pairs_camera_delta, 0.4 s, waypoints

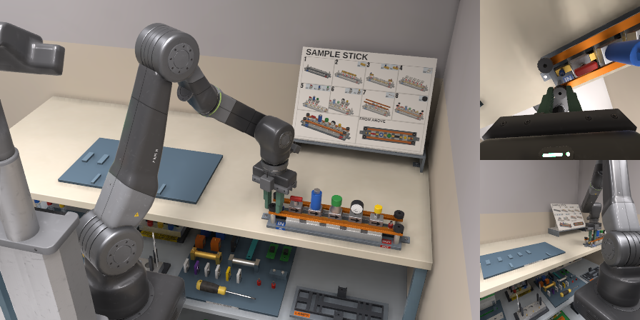R 91 124 1407, 1 84 54, 81 31 -50, 24. Base. Camera 933, -1 -84 -54

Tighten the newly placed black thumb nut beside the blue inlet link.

position x=+0 y=+1 z=+0 rotation rx=+0.4 ry=+43.1 rz=+27.7 grip=-11 | base forward=+0 left=+0 turn_left=+0.0
